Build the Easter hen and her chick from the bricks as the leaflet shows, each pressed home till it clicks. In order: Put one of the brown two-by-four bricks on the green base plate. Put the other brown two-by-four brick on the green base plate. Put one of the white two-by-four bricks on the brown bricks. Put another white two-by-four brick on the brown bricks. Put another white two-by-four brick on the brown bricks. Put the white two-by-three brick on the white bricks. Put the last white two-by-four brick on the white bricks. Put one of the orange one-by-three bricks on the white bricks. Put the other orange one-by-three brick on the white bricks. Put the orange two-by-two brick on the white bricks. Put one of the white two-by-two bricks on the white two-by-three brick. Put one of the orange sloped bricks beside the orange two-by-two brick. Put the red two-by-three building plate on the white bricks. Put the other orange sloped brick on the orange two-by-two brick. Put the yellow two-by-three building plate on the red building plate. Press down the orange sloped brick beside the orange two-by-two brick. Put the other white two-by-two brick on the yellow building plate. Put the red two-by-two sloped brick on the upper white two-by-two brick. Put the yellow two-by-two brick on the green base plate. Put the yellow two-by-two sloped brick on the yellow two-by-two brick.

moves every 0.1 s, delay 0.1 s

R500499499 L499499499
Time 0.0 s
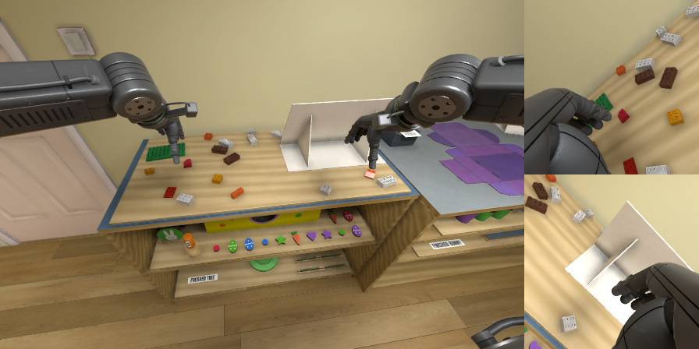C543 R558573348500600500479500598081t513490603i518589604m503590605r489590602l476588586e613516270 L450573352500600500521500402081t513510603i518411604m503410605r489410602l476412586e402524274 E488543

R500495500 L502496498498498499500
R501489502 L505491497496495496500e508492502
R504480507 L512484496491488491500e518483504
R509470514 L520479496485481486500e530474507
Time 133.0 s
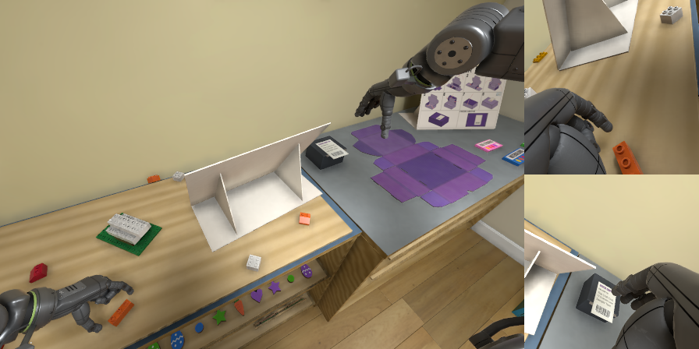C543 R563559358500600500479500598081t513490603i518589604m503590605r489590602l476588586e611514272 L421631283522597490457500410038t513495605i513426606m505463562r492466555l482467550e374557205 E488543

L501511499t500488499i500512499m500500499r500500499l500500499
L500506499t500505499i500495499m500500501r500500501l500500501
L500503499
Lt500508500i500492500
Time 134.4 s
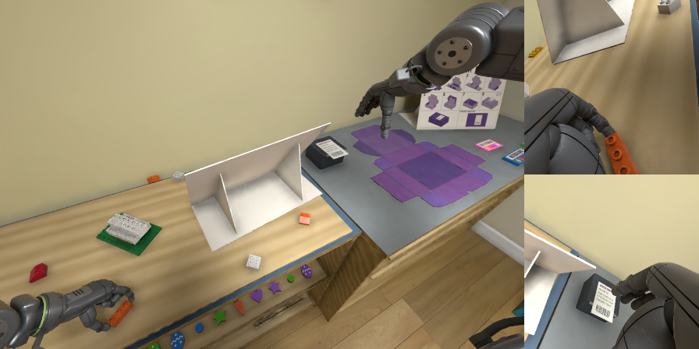C543 R563559358500600500479500598081t513490603i518589604m503590605r489590602l476588586e611514273 L421635283522597490457500410030t513491604i513433605m505463563r492466556l482467550e374557207 E488543

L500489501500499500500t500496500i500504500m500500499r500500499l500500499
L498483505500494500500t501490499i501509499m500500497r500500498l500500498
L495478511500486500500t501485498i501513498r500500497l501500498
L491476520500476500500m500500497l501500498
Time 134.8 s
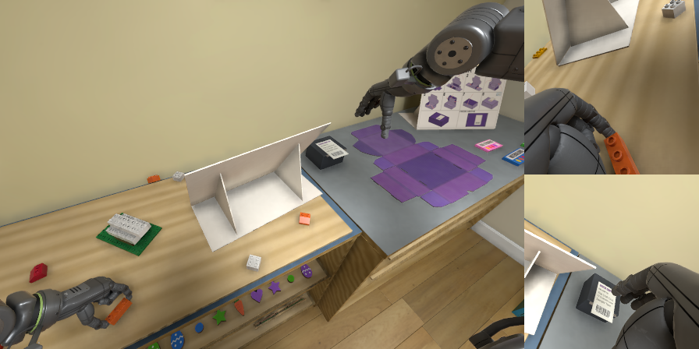C543 R563559358500600500479500598081t513490603i518589604m503590605r489590602l476588586e611514273 L421630284522597491461500408028t513489604i513434605m505463560r492466554l482467549e374557206 E488543

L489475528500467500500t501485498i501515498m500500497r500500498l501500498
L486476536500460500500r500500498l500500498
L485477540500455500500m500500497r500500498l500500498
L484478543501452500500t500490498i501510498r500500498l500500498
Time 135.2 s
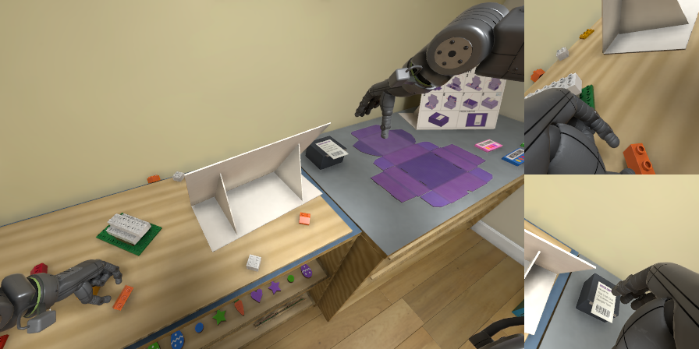C543 R563559358500600500479500598081t513490603i518589604m503590605r489590602l476588586e611514273 L417623294524597498499498400008t514476603i514447604m505463557r492467551l482467546e374557208 E488543

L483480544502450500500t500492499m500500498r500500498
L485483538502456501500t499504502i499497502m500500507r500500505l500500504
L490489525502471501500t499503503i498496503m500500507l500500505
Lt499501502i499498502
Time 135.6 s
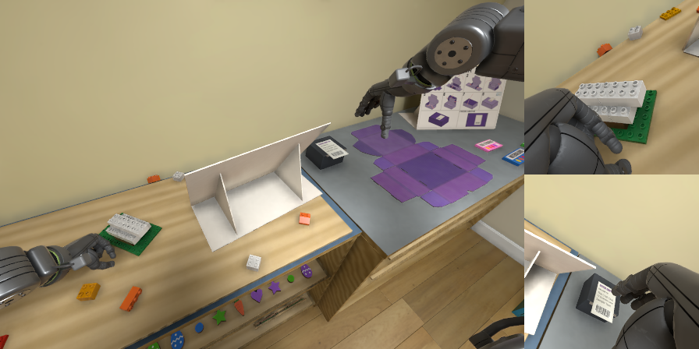C543 R563559358500600500479500598081t513490603i518589604m503590605r489590602l476588586e611514272 L412618307522597510545499411006t513475604i513448605m505464561r492467554l482467549e372559219 E488543

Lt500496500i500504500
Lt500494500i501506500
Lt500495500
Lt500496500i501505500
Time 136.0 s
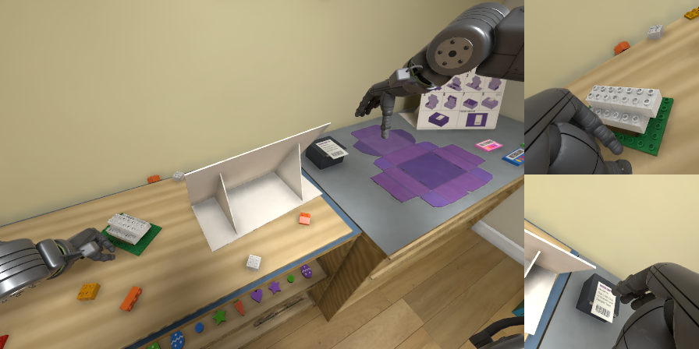C543 R563559358500600500479500598081t513490603i518589604m503590605r489590602l476588586e611514272 L412618308521597512549500413000t513470605i514453606m505463562r492467556l482467550e372559221 E488543

L500499500500501501500t500504500i499496500
L498496500498503504500t500511500i499488500
L496495501496507508500t500516500i499482500
L494500502494512514500t500518500i499481500
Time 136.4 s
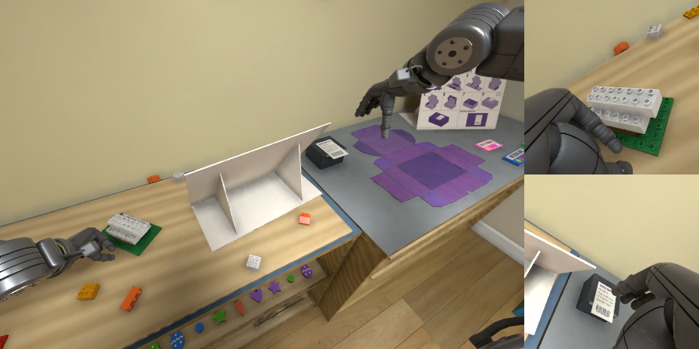C543 R563559358500600500479500598081t513490603i518589604m503590605r489590602l476588586e611514272 L411617308518598510546500411012t513478605i513444606m505463562r492467556l482467550e372559221 E488543

L492507503492515517500t500518500i500482500
L493512503493513517500t500518500i500482500
L494513502495510513500t500517500i500483499
L497509500
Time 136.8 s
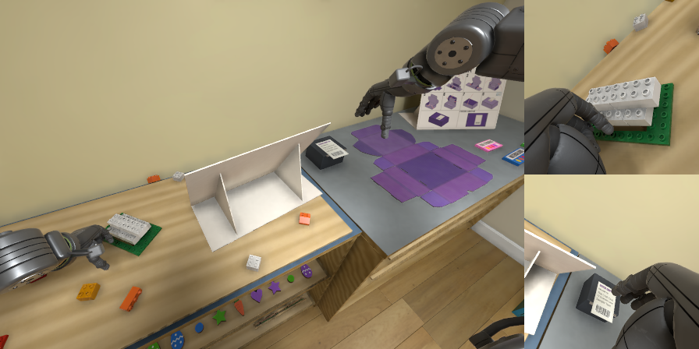C543 R563559358500600500479500598081t513490603i518589604m503590605r489590602l476588586e611514272 L408620309501600501533500406047t513501605i513419606m505463562r492467556l482467550e372560225 E488543

hold
Li500499500
hold
hold
hold
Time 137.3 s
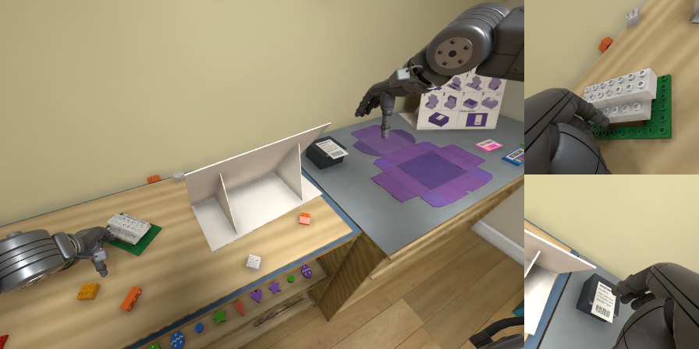C543 R563559358500600500479500598081t513490603i518589604m503590605r489590602l476588586e611514272 L408621309499600500531500405055t513506605i513415605m505463562r492467556l482467550e372560226 E488543

B499499500
B494492502
B486480505
B478468508
B471458510
